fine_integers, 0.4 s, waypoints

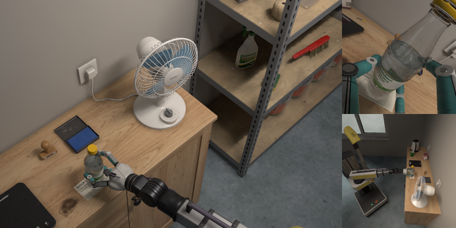R 484 670 97, 52 81 -26, 84 -54 0, 70, tips 0 -45 148, 32 23 148, -36 24 149. Camera -352 446 1464, 62 -1 -79, 2 -100 4
48366,67007,9653,-18565,-10173,-14150,6953,0,-4507,14777,3235,2340,14848,-3622,2372,14901

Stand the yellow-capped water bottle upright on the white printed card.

48439,66973,9530,-18606,-10183,-14111,6207,0,-5809,14777,4147,2836,14849,-4509,2872,14901
